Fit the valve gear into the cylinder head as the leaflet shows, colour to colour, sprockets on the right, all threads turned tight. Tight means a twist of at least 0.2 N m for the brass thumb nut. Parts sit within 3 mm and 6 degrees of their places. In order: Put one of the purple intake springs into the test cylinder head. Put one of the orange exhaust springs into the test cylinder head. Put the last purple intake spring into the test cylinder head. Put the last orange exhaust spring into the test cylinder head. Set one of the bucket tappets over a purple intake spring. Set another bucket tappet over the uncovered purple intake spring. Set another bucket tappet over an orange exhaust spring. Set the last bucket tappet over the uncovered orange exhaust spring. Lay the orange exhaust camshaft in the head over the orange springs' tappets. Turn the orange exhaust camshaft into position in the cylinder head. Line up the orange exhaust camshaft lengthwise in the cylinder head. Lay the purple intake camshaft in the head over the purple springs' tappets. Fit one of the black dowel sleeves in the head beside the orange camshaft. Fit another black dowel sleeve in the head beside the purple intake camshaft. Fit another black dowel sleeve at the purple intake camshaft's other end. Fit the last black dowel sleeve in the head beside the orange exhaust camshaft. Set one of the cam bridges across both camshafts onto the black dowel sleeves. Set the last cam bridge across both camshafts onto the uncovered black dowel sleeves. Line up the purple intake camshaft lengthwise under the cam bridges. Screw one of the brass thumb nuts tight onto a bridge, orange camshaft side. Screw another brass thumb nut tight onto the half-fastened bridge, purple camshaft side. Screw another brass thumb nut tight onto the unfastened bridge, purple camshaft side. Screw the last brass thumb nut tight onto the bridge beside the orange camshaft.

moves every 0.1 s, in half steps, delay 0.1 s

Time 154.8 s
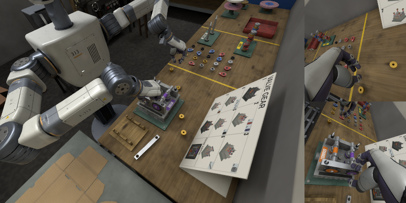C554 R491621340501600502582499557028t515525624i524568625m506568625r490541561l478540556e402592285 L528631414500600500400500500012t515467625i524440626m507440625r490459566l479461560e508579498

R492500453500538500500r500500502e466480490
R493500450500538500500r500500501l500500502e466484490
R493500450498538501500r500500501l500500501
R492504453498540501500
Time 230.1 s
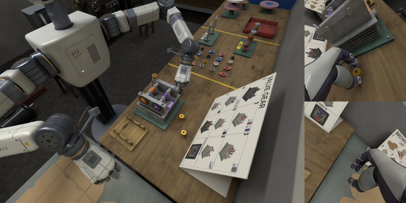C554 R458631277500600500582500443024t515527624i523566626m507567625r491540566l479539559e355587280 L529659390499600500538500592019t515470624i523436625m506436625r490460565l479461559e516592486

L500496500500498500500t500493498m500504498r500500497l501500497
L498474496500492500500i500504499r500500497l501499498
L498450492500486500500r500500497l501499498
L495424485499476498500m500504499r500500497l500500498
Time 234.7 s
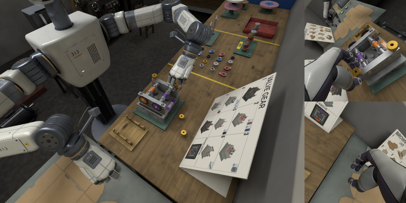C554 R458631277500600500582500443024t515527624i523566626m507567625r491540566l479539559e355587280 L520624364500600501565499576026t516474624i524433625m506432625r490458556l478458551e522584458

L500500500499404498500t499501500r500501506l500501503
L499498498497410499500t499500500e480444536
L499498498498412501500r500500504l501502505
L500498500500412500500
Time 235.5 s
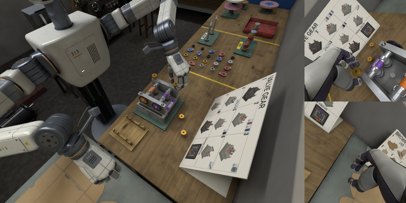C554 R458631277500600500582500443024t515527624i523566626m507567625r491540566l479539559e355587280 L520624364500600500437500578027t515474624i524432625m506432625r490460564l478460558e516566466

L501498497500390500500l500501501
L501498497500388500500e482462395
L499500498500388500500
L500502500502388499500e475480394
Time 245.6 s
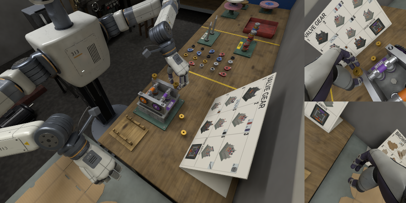C554 R458631277500600500582500443024t515527624i523566626m507567625r491540566l479539559e355587280 L520624364499600499422500562028t515475625i524432625m506432625r490460565l478460558e519574461

L499500498502388499500
L498500501502388499500l500501501e475458394
L498502501503388501500e457436399
L500500500503388501500e442422404
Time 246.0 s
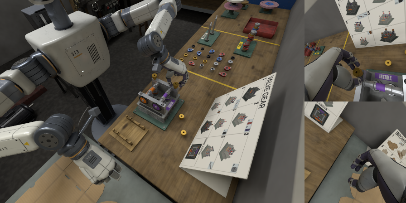C554 R458631277500600500582500443024t515527624i523566626m507567625r491540566l479539559e355587280 L520624364500600499401500489028t515475625i524432625m506432625r490460566l479460559e517567441

L499498498500388500500t500494500i499505500m500505500e440438409
L499498498500388500500e449462418
L500498500500392500500t500494500i500505500m500505500e462488432
L502498499500408500500t501500499m500505500
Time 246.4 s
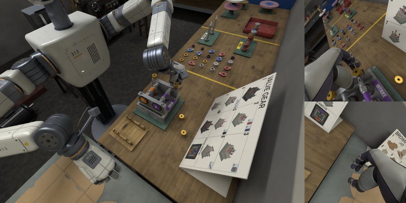C554 R458631277500600500582500443024t515527624i523566626m507567625r491540566l479539559e355587280 L520624364500600499439500421021t514472625i524436625m506436625r490460566l479461560e506555423

L500500500500432500500t501496499i500501500m500501500
L501502502501484502500t502491497i499502499m500503498r500500499l500500498
L498502501501538502500t502487497i499504499m500505497r500500497l501500497e499486512
L498500501500580500500
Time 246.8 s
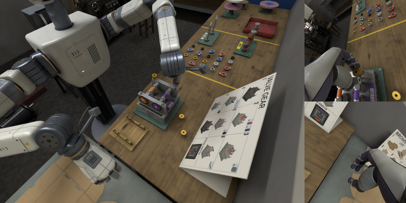C554 R458631277500600500582500443024t515527624i523566626m507567625r491540566l479539559e355587280 L521624364501600500482500402020t514471625i524437626m506437626r490460566l479461560e503557416

L501500502499600498500t500488497i499505499r500500497l501499497
L501500502500608500500m500505498r500500497
L501500502500612500500i499505498l500500498
L503500501500612500500r500500497l500500498
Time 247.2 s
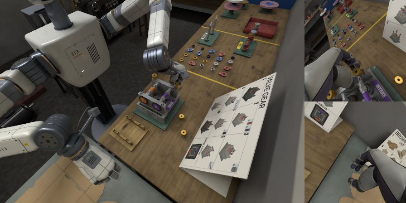C554 R458631277500600500582500443024t515527624i523566626m507567625r491540566l479539559e355587280 L520624363500600500425500434018t516470624i524437626m506437625r490460562l479460556e505552426

L503500501500610500500
L503500501500612500500t499488497r500500497l500499498e527514605
L503500501498612501500
L503500501498610501500e523536607
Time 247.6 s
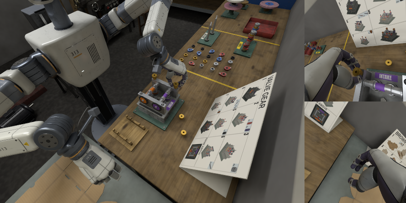C554 R458631277500600500582500443024t515527624i523566626m507567625r491540566l479539559e355587280 L520624364500600500400500507018t516470624i524437625m506437625r491460559l479460553e510553444

L503500501498610501500t499488497r499499499l500499498
L503500501499604498500
L503500501497596499500e512546565
L503500501498592501500t498489497r500499499
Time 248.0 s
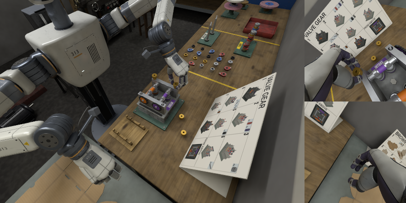C554 R458631277500600500582500443024t515527624i523566626m507567625r491540566l479539559e355587280 L520624364500600501433499574018t516470624i524437625m506437625r490459557l478459551e514561464

L502500499499588503500
L504500498498586501500e520568510
L504500498498590501500r500498499l500499500e528594493
L502500499499594503500e528600471
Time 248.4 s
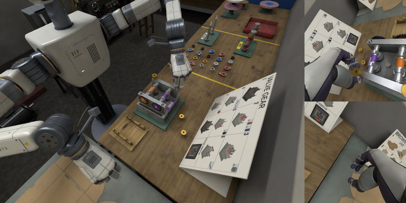C554 R458631277500600500582500443024t515527624i523566626m507567625r491540566l479539559e355587280 L520624364500600501490499600018t515470624i524437625m506437625r490458556l478459551e517572470

L502500499501600502500
L502500499501606502500t499490497
L502500499499598503500t499496499i500502500m500502499
L502500499499580503500t500501500i500499500m500499500
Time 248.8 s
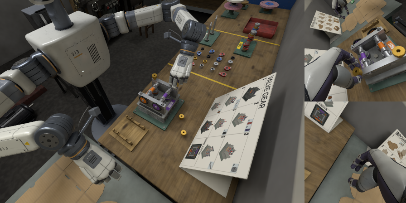C554 R458631277500600500582500443024t515527624i523566626m507567625r491540566l479539559e355587280 L520624364501600501557499582018t515469624i524437625m506436625r490457556l478458551e522587461

L500500500501552502500t500503500i500497500m500497500
L499500498501524502500t500504500i500496500m500496500
hold
Lt500502500i500499500
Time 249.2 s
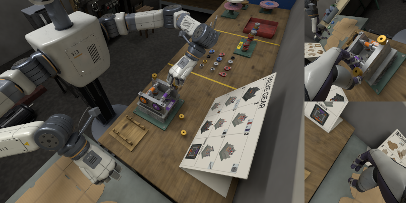C554 R458631277500600500582500443024t515527624i523566626m507567625r491540566l479539559e355587280 L520624364500600500584500554024t515472625i524434625m506434625r490457556l478458551e522589450

Lr500501502l500501501
L500500500500492500500t500501500r500502506l501503504
L500500500500468500500r500502504l501502506e500490531
L501500502502440499500i500499500r500502507l500501504
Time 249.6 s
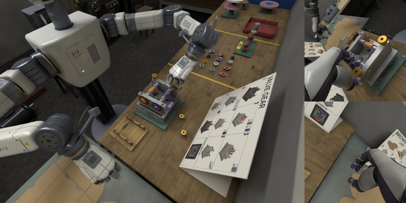C554 R458631277500600500582500443024t515527624i523566626m507567625r491540566l479539559e355587280 L520624363500600500582500557027t515474624i524432625m506432625r490458560l478460553e522589451

L499500503502414499500r500501505l500500502
L499498503500400500500l500500502
L500498500497398499500r500500502e486460567
L499498498497404499500
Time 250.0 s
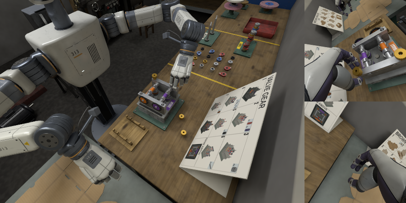C554 R458631277500600500582500443024t515527624i523566626m507567625r491540566l479539559e355587280 L521624364500600501534499594028t515475624i524432625m506432625r490460565l478460557e521586463

L499498498498408501500l500500501e485452529
L499500498498410501500
L500500500500410500500l501500501
L500500500500406500500e491450469
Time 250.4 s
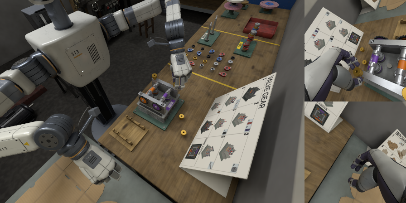C554 R458631277500600500582500443024t515527624i523566626m507567625r491540566l479539559e355587280 L520624364500600500470500596028t515475624i524431625m506432625r490460566l478460558e519577470

L499500498500404500500
L499498498500396500500l500501501e491446431
L499500498500392500500
L502500499500388500500
